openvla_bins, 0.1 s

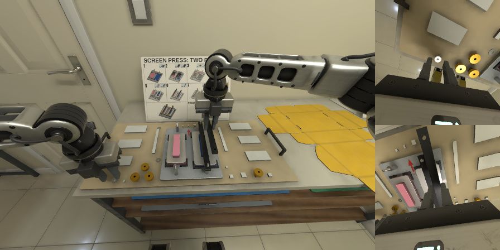R 80 3 455, 0 75 66, 100 -3 3, 17. L -233 152 376, 0 75 67, 98 -14 15, 28. Base. Camera 1231, 0 -75 -66

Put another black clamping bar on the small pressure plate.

110 132 123 128 128 128 29 128 128 128 128 128 128 64 128 128 128
